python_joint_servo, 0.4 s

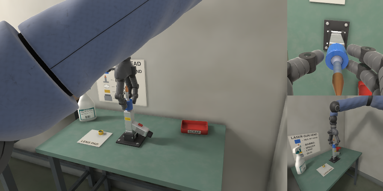R joints -35 124 34 116 -72 21 166, 644 -467 194, 0 0 -100, 89 -46 0, 38, tips 0 -31 177, 15 30 178, -15 29 178. Torso joints 438. Base. Camera -152 -473 525, 93 -7 -36, -10 -99 -6
arm.servo_j([-0.608, 2.165, 0.594, 2.020, -1.263, 0.374, 2.900])
arm.gripper.move(0.038)
arm.move_thumb(0.000, -0.031, 0.177)
arm.move_index(0.015, 0.030, 0.178)
arm.move_middle(-0.015, 0.029, 0.178)
torso.move(0.438)
base.move(0.000, 0.000, 0.000)

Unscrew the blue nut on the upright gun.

arm.servo_j([-0.610, 2.166, 0.594, 2.018, -1.263, 0.373, 2.904])
arm.gripper.move(0.029)
arm.move_thumb(0.000, -0.026, 0.177)
arm.move_index(0.015, 0.024, 0.178)
arm.move_middle(-0.015, 0.024, 0.178)
